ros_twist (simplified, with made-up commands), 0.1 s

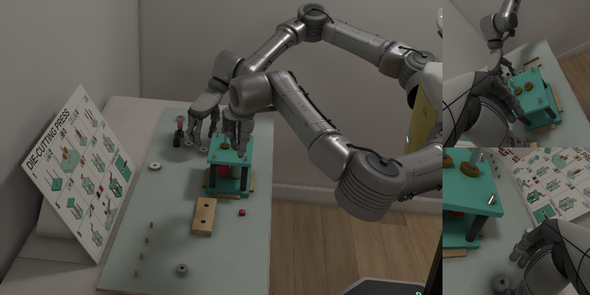R 716 -126 65, 0 0 -100, 64 77 0, 40, tips 14 22 134, 25 79 135, 7 78 135, -11 44 71. L 598 162 214, 0 -1 -100, -29 96 -1, 29, tips 15 -28 134, 25 -74 135, 7 -73 135, -11 -43 71. Base. Camera 561 1414 958, 6 -86 -51, -99 -10 5

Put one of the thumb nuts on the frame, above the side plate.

right_twist: {linear: {x: 0.000, y: 0.000, z: 0.000}, angular: {x: 0.00, y: 0.00, z: 0.00}}
right_gripper: {position: 0.020}
right_thumb: {thumb_x: 0.000, thumb_y: -0.036, thumb_z: 0.007}
right_index: {index_x: 0.000, index_y: 0.000, index_z: 0.000}
right_middle: {middle_x: 0.000, middle_y: 0.021, middle_z: 0.004}
right_ring: {ring_x: 0.000, ring_y: 0.000, ring_z: 0.000}
left_twist: {linear: {x: -0.010, y: 0.124, z: 0.031}, angular: {x: 0.05, y: 0.01, z: 0.68}}
left_gripper: {position: 0.030}
left_thumb: {thumb_x: 0.000, thumb_y: 0.000, thumb_z: 0.000}
left_index: {index_x: 0.000, index_y: 0.000, index_z: 0.000}
left_middle: {middle_x: 0.000, middle_y: 0.000, middle_z: 0.000}
left_ring: {ring_x: 0.000, ring_y: 0.000, ring_z: 0.000}
cmd_vel: {linear: {x: 0.000, y: 0.000}, angular: {z: 0.00}}
